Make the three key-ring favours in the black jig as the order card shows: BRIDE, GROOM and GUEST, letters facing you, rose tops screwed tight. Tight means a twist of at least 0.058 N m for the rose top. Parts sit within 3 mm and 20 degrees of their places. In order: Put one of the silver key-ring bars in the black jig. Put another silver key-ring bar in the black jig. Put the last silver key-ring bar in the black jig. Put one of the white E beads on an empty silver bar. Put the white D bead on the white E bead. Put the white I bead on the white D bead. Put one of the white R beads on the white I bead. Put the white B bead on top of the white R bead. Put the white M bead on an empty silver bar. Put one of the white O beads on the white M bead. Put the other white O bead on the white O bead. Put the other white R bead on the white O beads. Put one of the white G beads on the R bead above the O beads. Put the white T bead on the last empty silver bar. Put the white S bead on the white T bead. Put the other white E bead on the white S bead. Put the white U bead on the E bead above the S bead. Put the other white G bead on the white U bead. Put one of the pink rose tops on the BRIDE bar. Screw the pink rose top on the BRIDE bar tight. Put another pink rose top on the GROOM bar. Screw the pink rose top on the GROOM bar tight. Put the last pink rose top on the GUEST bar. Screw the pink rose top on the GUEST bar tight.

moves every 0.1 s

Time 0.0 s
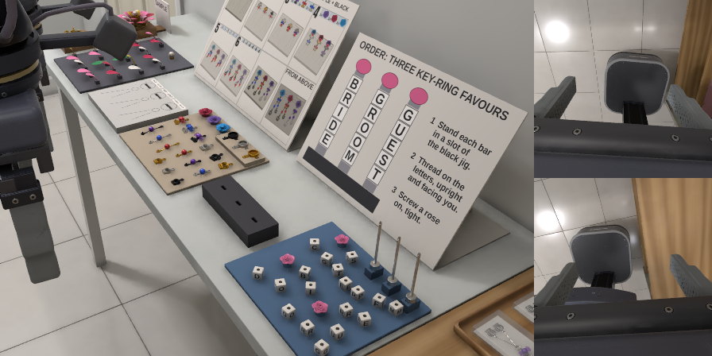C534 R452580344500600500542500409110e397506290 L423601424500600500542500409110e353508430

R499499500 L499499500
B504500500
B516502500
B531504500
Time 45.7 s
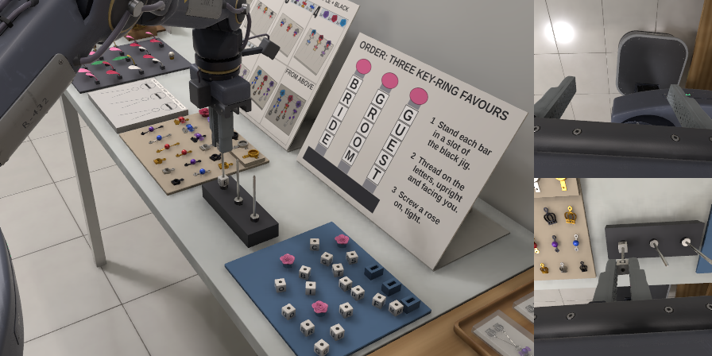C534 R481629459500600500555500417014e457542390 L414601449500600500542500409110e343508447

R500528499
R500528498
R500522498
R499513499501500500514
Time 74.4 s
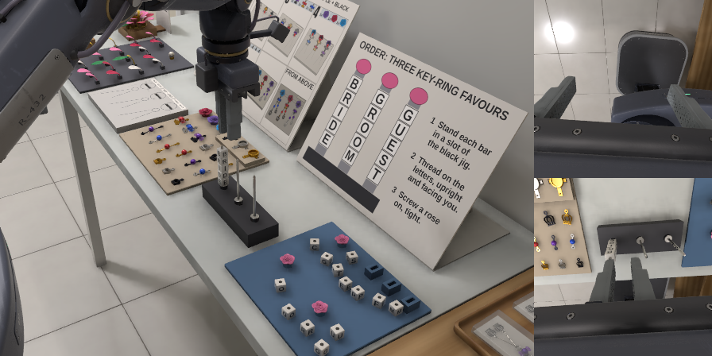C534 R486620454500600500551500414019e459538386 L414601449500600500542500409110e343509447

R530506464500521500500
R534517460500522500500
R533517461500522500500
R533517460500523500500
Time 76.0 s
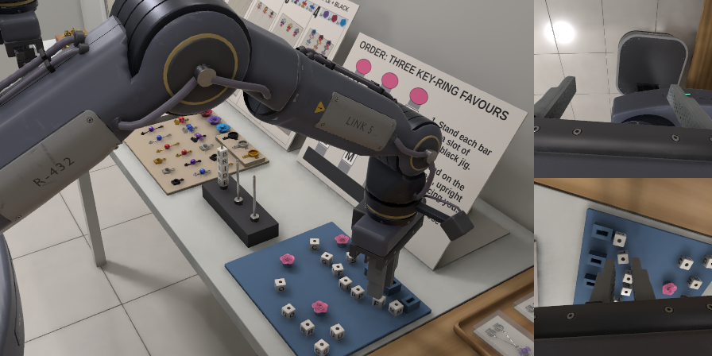C534 R538647396500600500438500421019e481546361 L414601449500600500542500409110e343509447

hold
hold
hold
R499505501
R499511501
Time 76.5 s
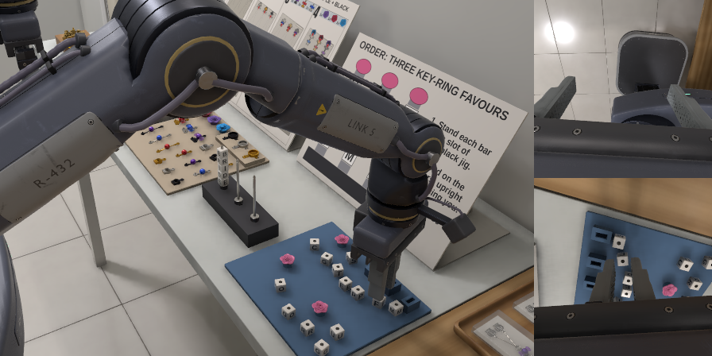C534 R538648396500600500438500422019e482547361 L414601449500600500542500409110e343509447

R499514500
R499511500
hold
R499501500
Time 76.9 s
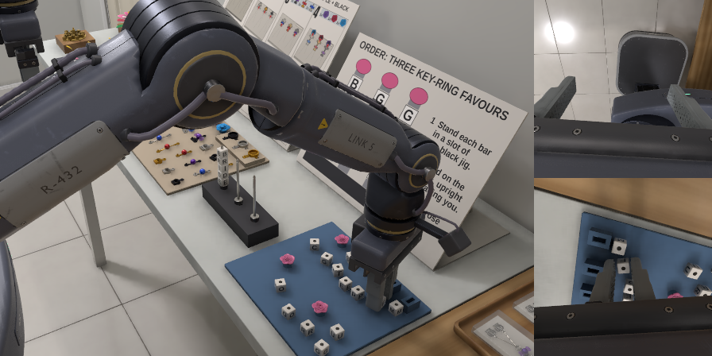C534 R538653396500600500438500422019e483549362 L414601449500600500542500409110e343509447

R499500499500500500489
hold
hold
hold
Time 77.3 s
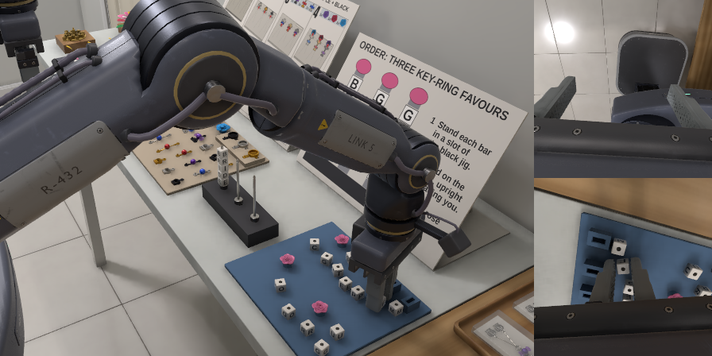C534 R538653396500600500438500422019e483549362 L414601449500600500542500409110e343509447

hold
R500499500
hold
hold
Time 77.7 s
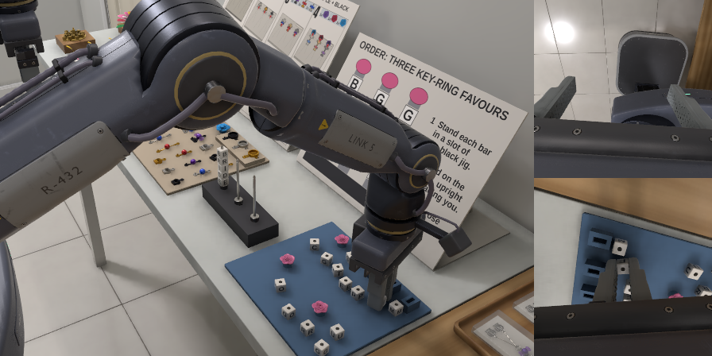C534 R538653396500600500438500422014e483550362 L414601449500600500542500409110e343509447

hold
R497497498
R495495497
R491495495
R489498493e498490492
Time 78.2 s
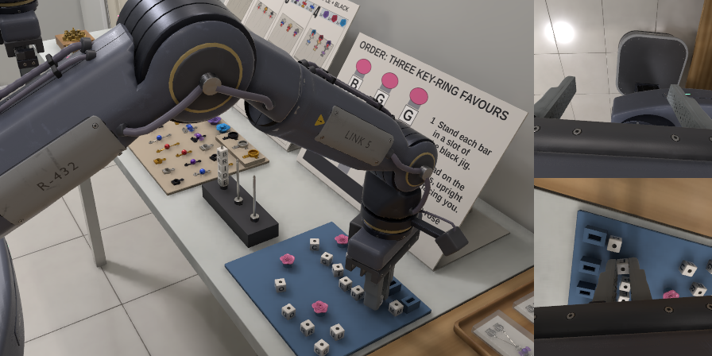C534 R536652395500600500438500422014e482547362 L414601449500600500542500409110e343509447

R491501494
R495504496500500500514
R498503499500499499507
hold
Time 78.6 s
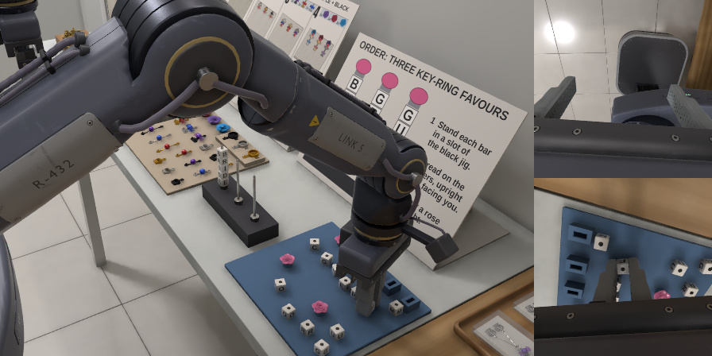C534 R534653394500600500438500421015e482545360 L414601449500600500542500409110e343508447

R499499499500500500500
hold
hold
hold
hold
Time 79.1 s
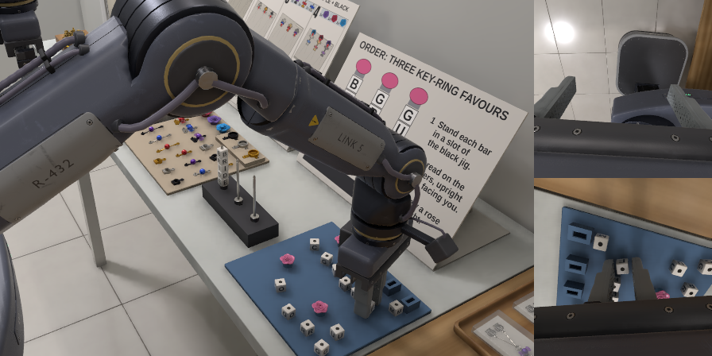C534 R534653394500600500438500421021e482545360 L414601449500600500542500409110e343508447

R499493500
R500487500501498500500
R503489499501488500500
R505495498500475500500
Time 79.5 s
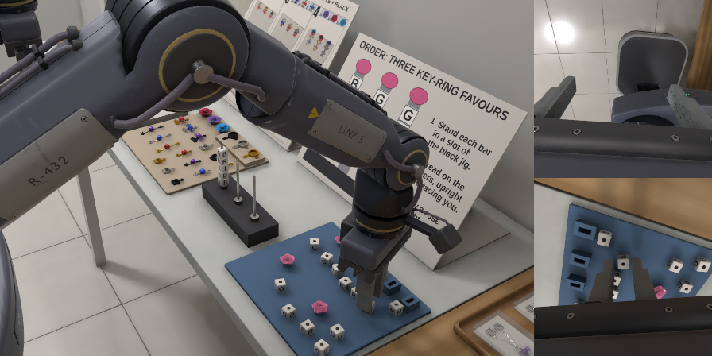C534 R534649394500600500444501417021e482544358 L414601449500600500542500409110e343508447

R508497498500464500500
R510496497500459500500
R510496497500457500500
R510496498500456500500
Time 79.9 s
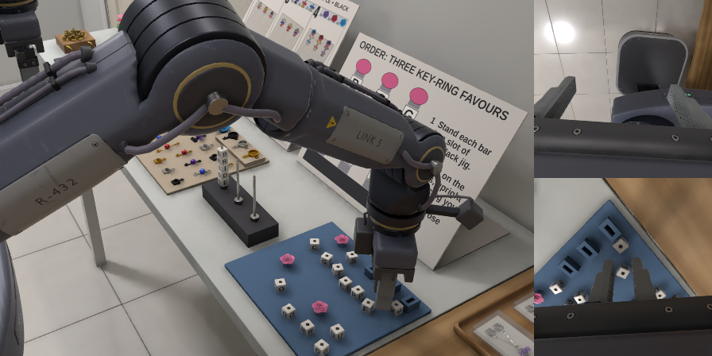C534 R538648393500600500500500400021e485547354 L414601449500600500542500409110e343508447

R509497498500461500500
R508497498500466499500
R505497498500476499500
R503497499500485500500
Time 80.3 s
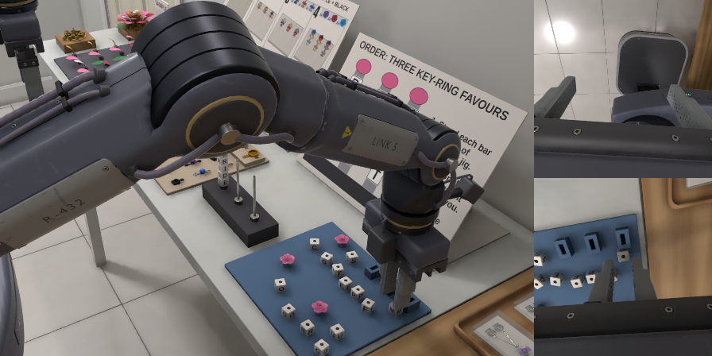C534 R542647392500600500545500411021e487550351 L414601449500600500542500409110e343508447

R501499499500493500500
hold
hold
hold
R498505500500500500500
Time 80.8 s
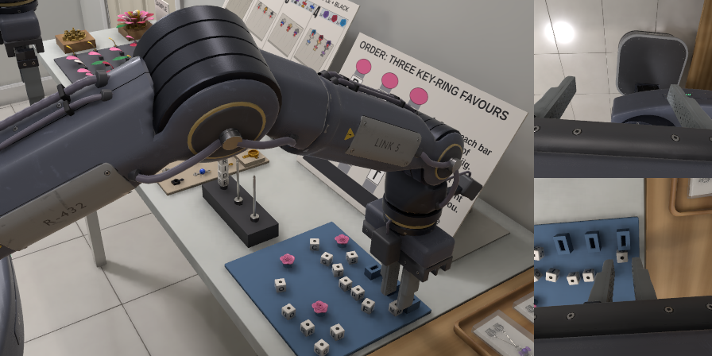C534 R542647392500600500553500415021e487550351 L414601449500600500542500409110e343508447

R498512501
R499514500
R499510500
R499505499
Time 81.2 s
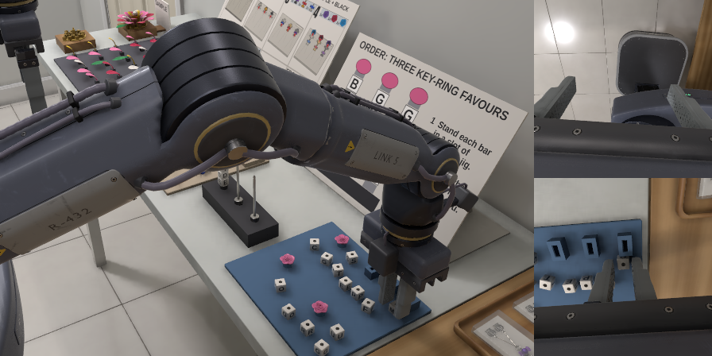C534 R542652392500600500553500415021e488553352 L414601449500600500542500409110e343508447

hold
hold
R499500500500499500487
hold
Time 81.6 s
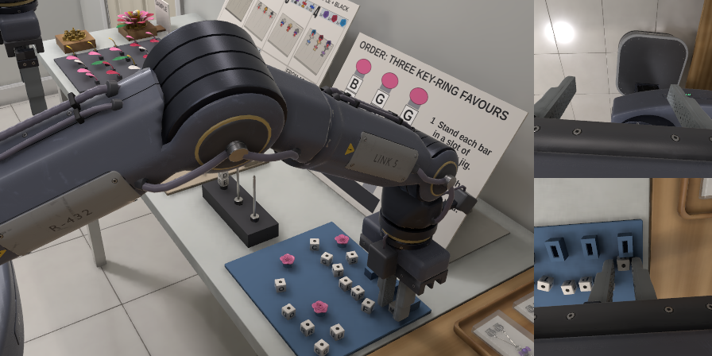C534 R542653392500600500553500415021e488553352 L414601449500600500542500409110e343508447

hold
hold
hold
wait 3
R499489500
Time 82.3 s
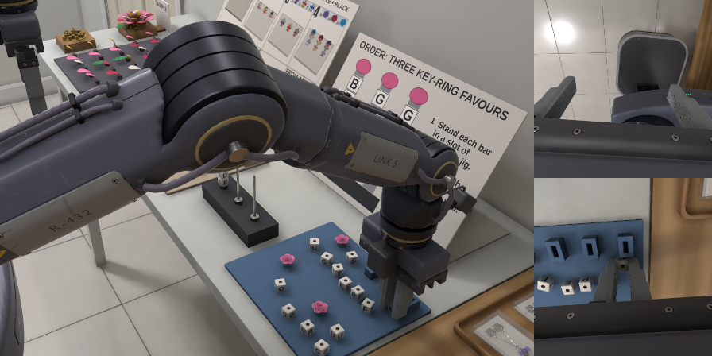C534 R542653392500600500554500416013e488553352 L414601449500600500542500409110e343508447

R497478502
R490465509
R482458516
R474460525
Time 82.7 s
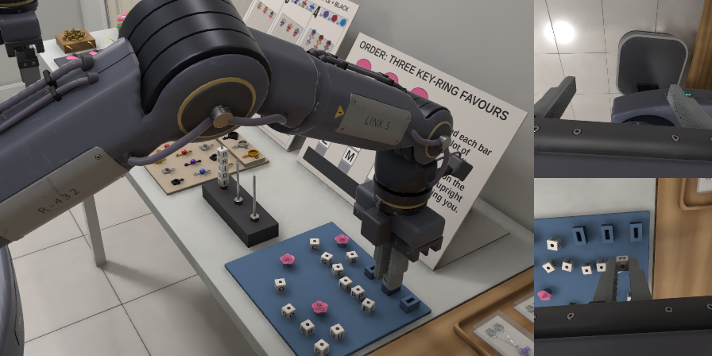C534 R538639396500600500554500416013e484544352 L414601449500600500542500409110e343508447

R468470531
R463480535
R462485537
R461489538
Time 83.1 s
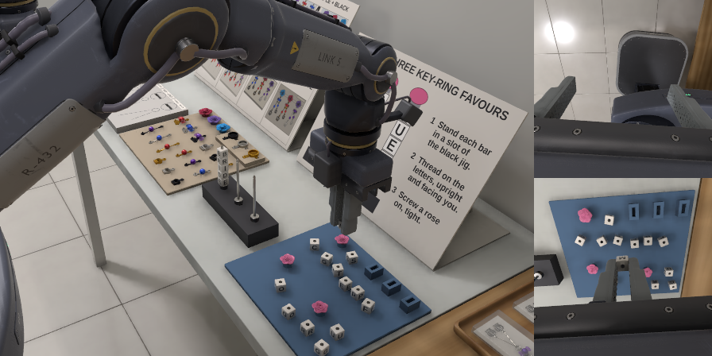C534 R525630409500600500554500416013e477536358 L414601449500600500542500409110e343508447

R460490539500499500500e486494519
R461491538
R461491538
R461491538
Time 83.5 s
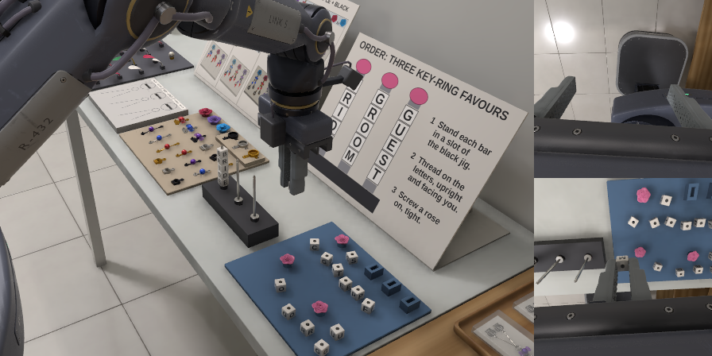C534 R506626428500600500554500416013e470534367 L414601449500600500542500409110e343508447

R461491537
R463491536501499500500
R466492532
R475494523
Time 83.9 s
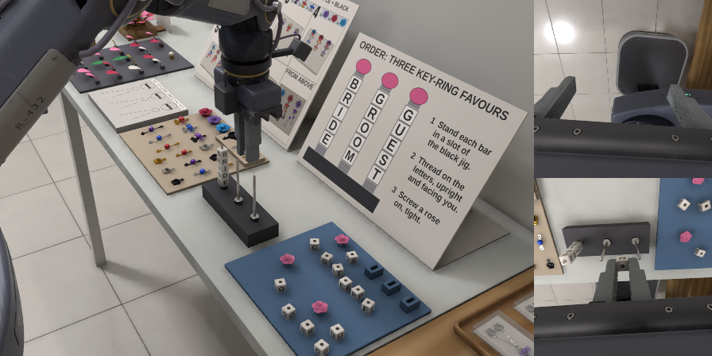C534 R490622444500600500555500417013e463533377 L414601449500600500542500409110e343508447

R486496513
R493498505
hold
hold
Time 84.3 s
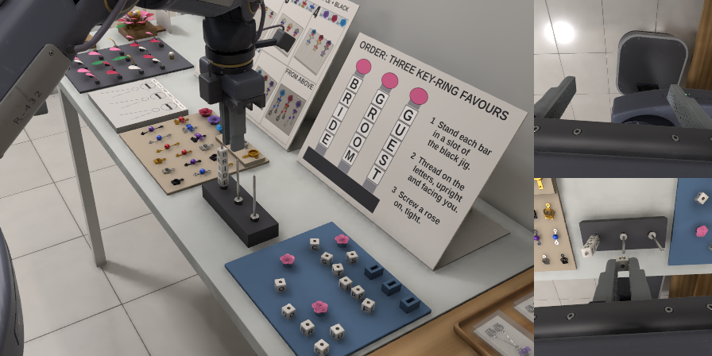C534 R486621448500600500555500417013e461534379 L414601449500600500542500409110e343508447

hold
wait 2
R501499498
hold
hold
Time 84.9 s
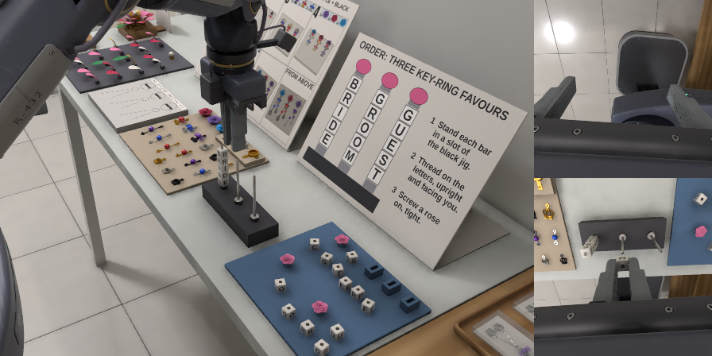C534 R487621448500600500555500417013e461534379 L414601449500600500542500409110e343508447

hold
R499505499
R499512500
R499514499499500500500
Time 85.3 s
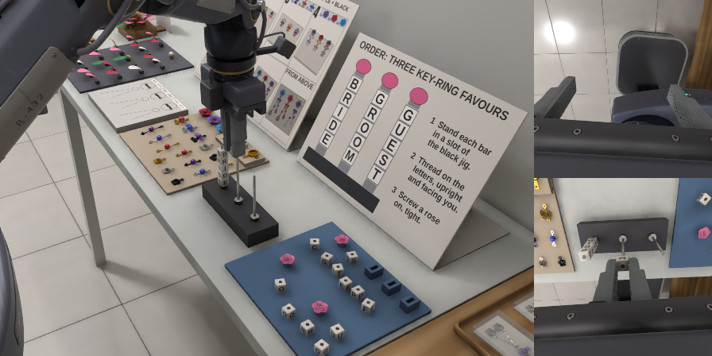C534 R487625448500600500555500417013e461535380 L414601449500600500542500409110e343508447

R499512499
R499514499
R500519499
R500525499
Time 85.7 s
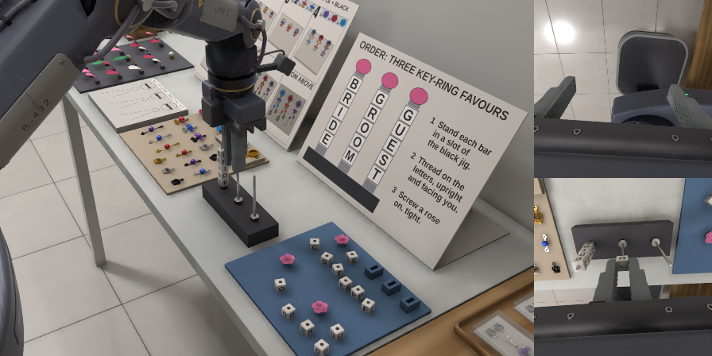C534 R487632448500600499555499417013e462538382 L414601449500600500542500409110e343508447

R499531499
R499529499501500500500
R500523498
R500515498
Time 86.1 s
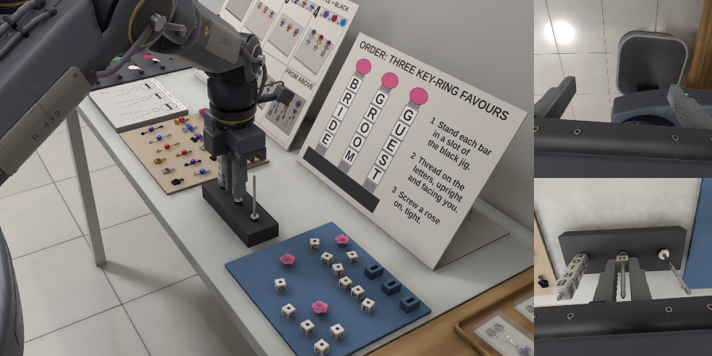C534 R487644447500600500555500417013e464543385 L414601449500600500542500409110e343508447

R500508499500500500514
R499504499500500500507
hold
hold
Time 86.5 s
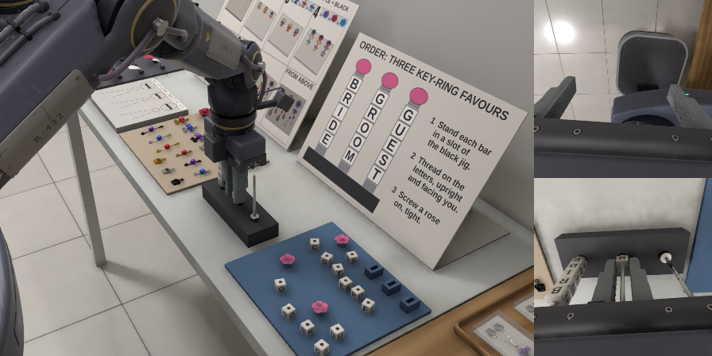C534 R487646448500600500555500417023e464544386 L414601449500600500542500409110e343508447

hold
hold
hold
hold
R500490499
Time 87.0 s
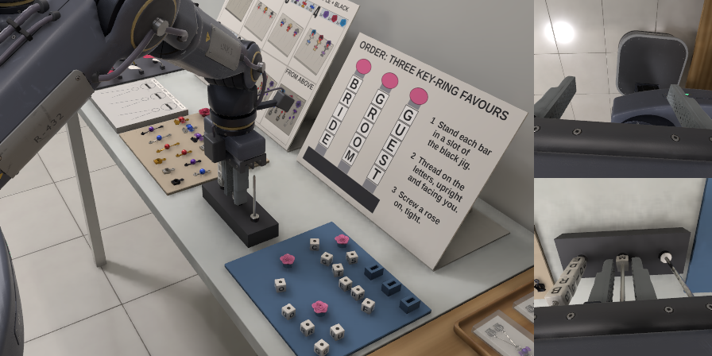C534 R487646448500600500555500417020e464545386 L414601449500600500542500409110e343508447

R500478499
R499463500
R499452499
R500446499e495480486
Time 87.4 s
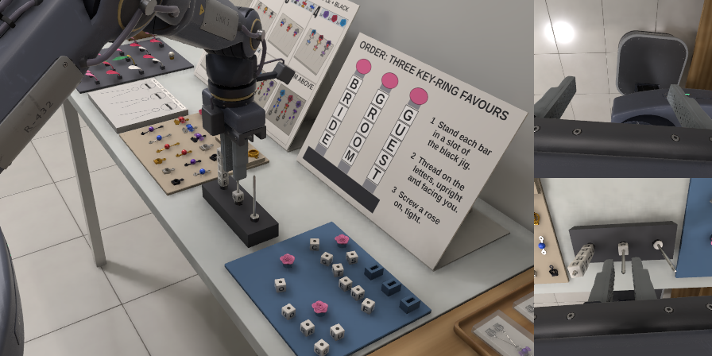C534 R487631448500600500555500417020e462537382 L414601449500600500542500409110e343508447

R501451495
R506469482500504500500
R511493468500508500500
R515513461500510500500
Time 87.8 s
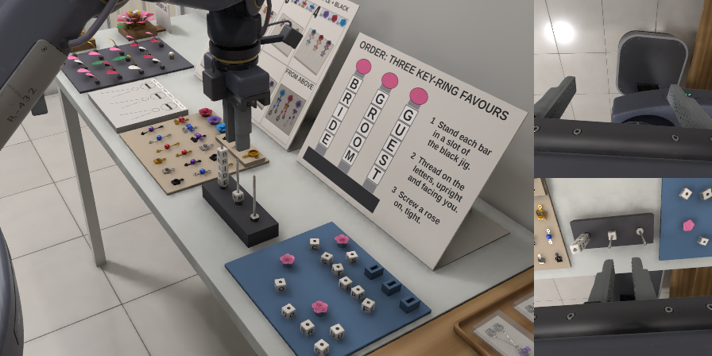C534 R489618441500600500550500414020e461530374 L414601449500600500542500409110e343508447

R516526459500510500500
R515531460500510500500
R515532458500510500500
R515531459500510500500
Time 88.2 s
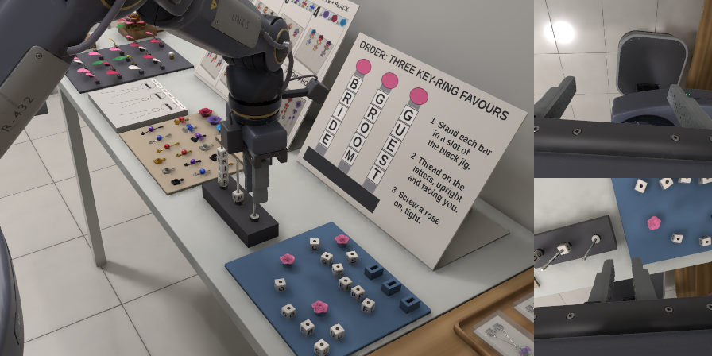C534 R495629426500600500538500408020e466529365 L414601449500600500542500409110e343508447

R515531460500510500500
R514529462500509500500
R512524467500508500500
R509517475500506500500
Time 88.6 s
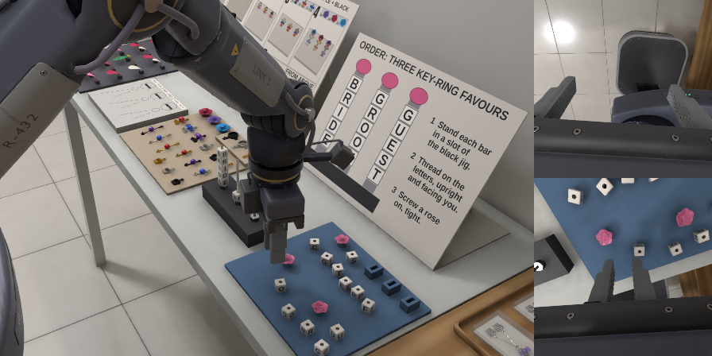C534 R503644408500600500523500403020e471531360 L414601449500600500542500409110e343508447

R505511484500503500500
R502505493
hold
hold
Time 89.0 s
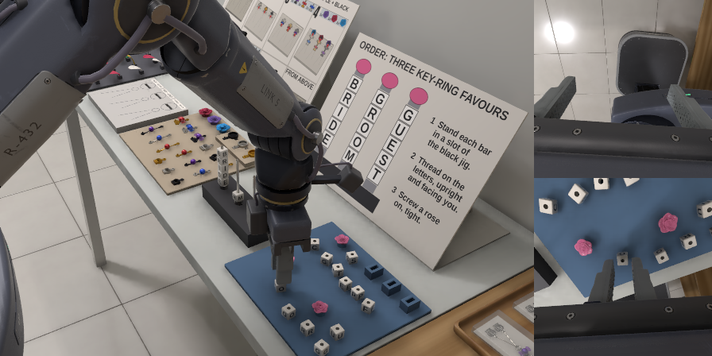C534 R504647403500600500521500402020e473532359 L414601449500600500542500409110e343508447

hold
R499499500500501500500
R499500499
R499506499
R499512499
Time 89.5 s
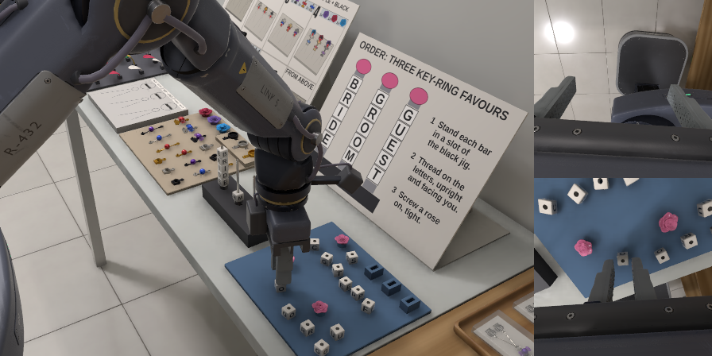C534 R504648403500600500520500402020e473532359 L414601449500600500542500409110e343508447

R499514500
R499511500
R499506499
hold
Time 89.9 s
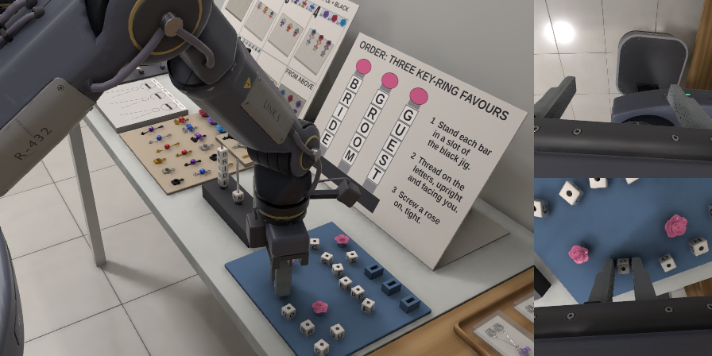C534 R504653404500600500520500402020e474535361 L414601449500600500542500409110e343508447

hold
R499499500500500499487
hold
hold
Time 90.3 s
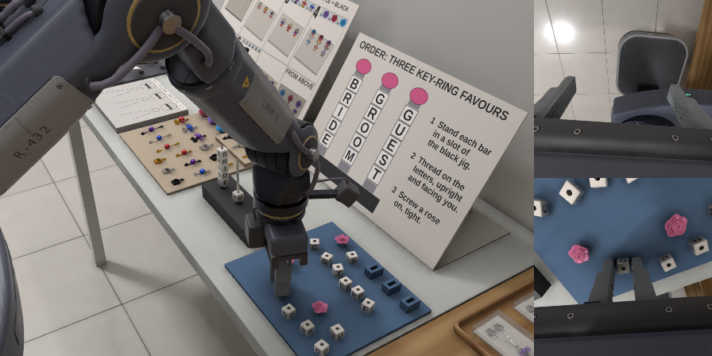C534 R504653404500600500520500402020e474535362 L414601449500600500542500409110e343508447

R500500499
hold
hold
hold
hold
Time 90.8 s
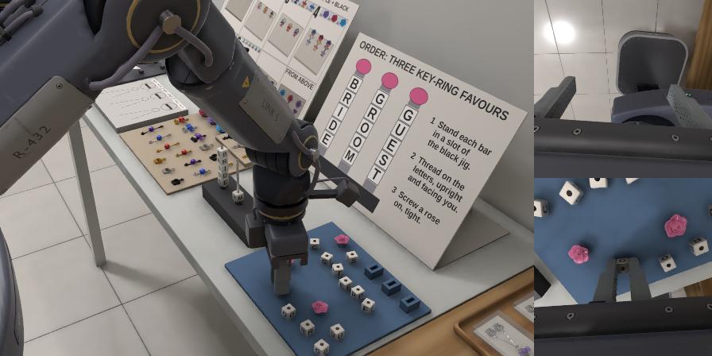C534 R504653404501600500520500402014e474535362 L414601449500600500542500409110e343508447

R499490500500499500500
R499479501
R497464506500498501500
R494455512500497501500
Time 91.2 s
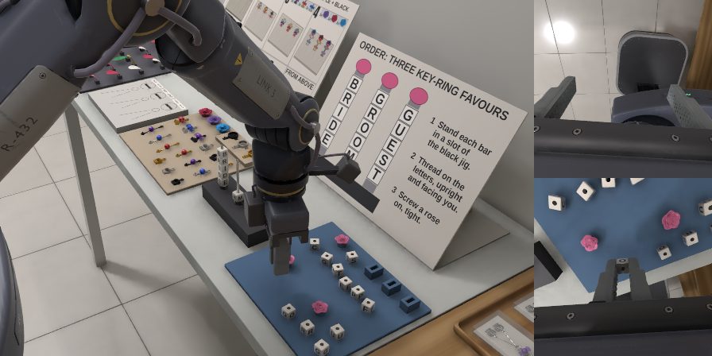C534 R503642406500600500522500402014e471531359 L414601449500600500542500409110e343508447

R491453523500494500500
R487461531500492500500
R484470540500490500500e492499514
R483479545500489500500e495506521
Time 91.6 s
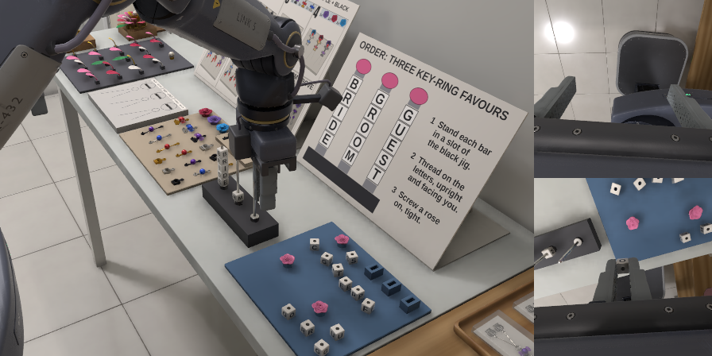C534 R498626421500600500535500406014e465526361 L414601449500600500542500409110e343508447

R482487548500489500500e495511527
R482491548500488500500
R482493546500488500500
R484494540500490500500
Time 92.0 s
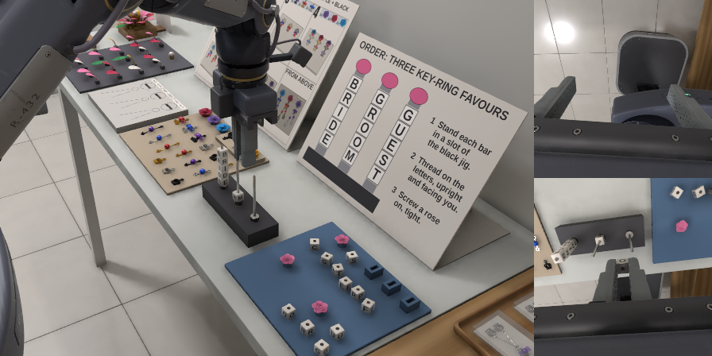C534 R491623439500600499548500413014e463531374 L414601449500600500542500409110e343509447

R488495530501493500500
R493497517501496499500
R497498507
R499499502500499500500
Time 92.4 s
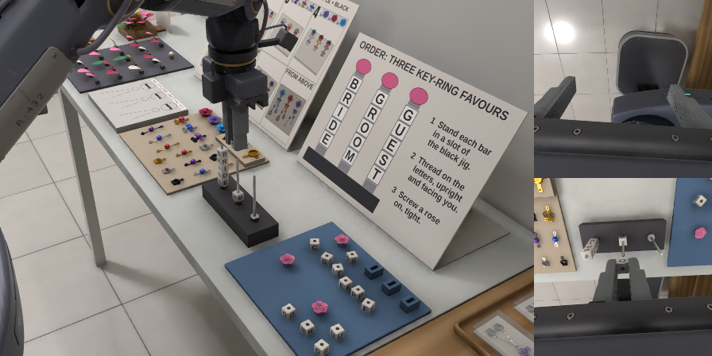C534 R487621448500600500555500416014e461535380 L414601449500600500542500409110e343509447

hold
hold
R499505497
R499511497
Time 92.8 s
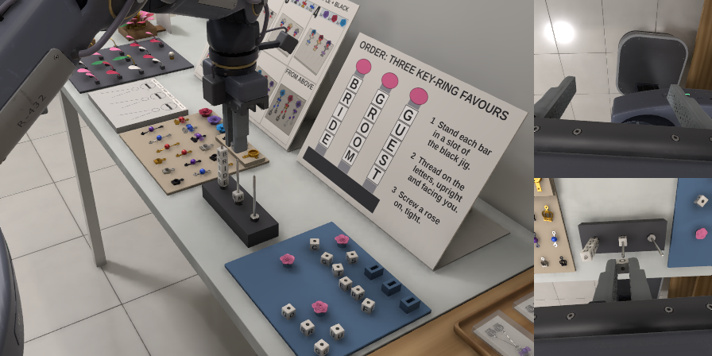C534 R487622448500600499555500417014e461535380 L414601449500600500542500409110e343509447

R499513498
R500512498501500500500
R500517499
R499523499
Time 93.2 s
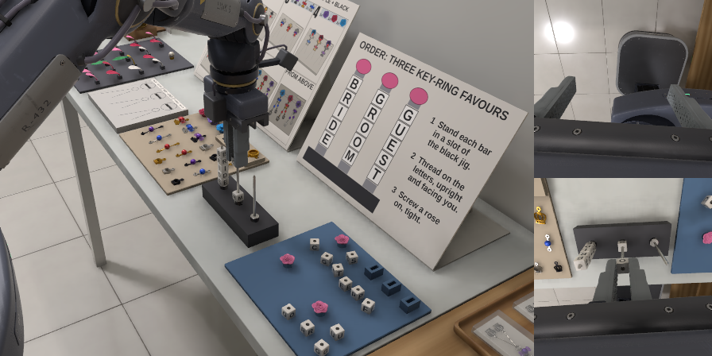C534 R487630448500600500555500417014e462537381 L414601449500600500542500409110e343509447

R499529499
R500528499
R500522498
R499513498500500500514
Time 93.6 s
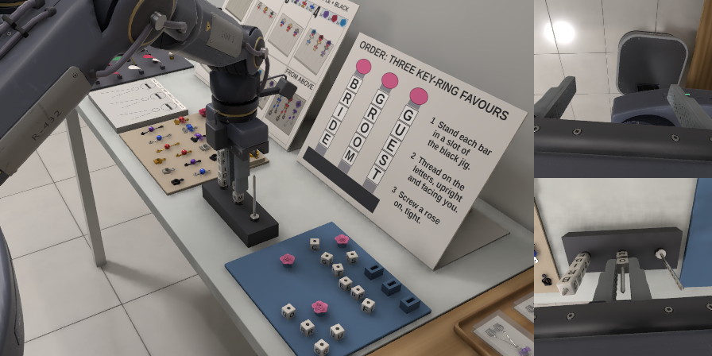C534 R488641448500600500555500417014e464543384 L414601449500600500542500409110e343509447

R499506499500500500507
hold
hold
hold
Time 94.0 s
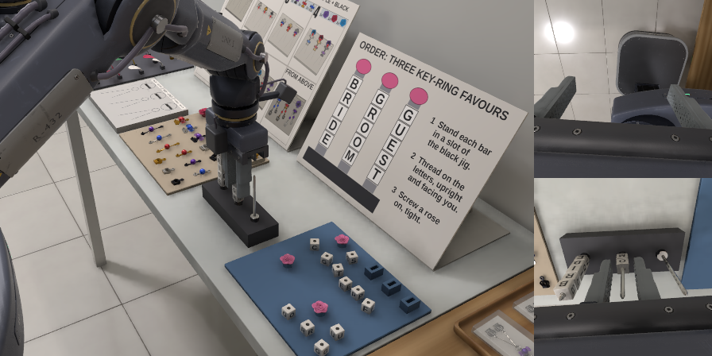C534 R487642448500600500555500417020e464543385 L414601449500600500542500409110e343509447

hold
hold
hold
R500489499
R500478499
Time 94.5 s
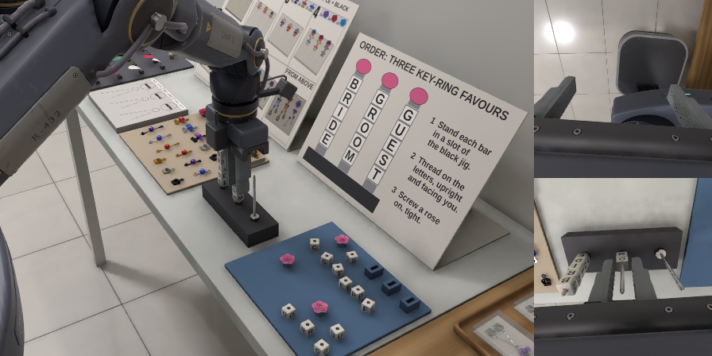C534 R488639448500600500555500417021e464543384 L414601449500600500542500409110e343509447

R499463499
R499454497
R503456487
R508470474500499500500
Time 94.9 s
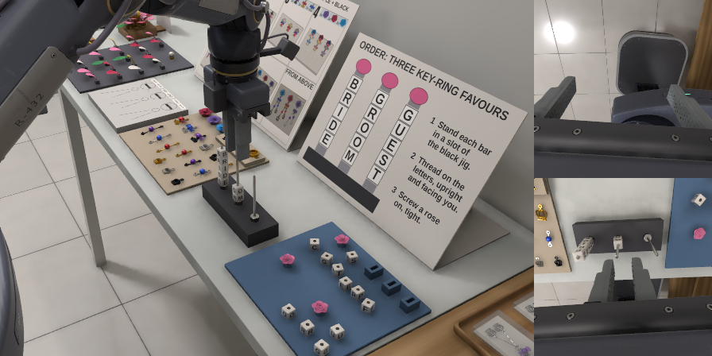C534 R488622444500600500555500417021e462534379 L414601449500600500542500409110e343509447

R512493462
R514514456500499500500
R515523454500498500500e514495473
R515524453e515498473
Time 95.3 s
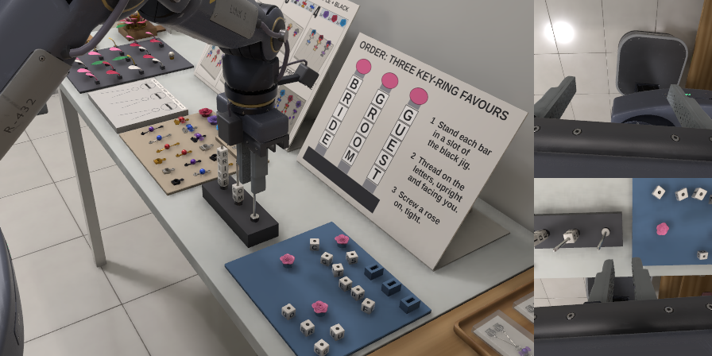C534 R494627428500600500557500418021e465529366 L414601449500600500542500409110e343508447

R515524454500499500500
R515524453500499500500
R515524452500498500500
R514523454
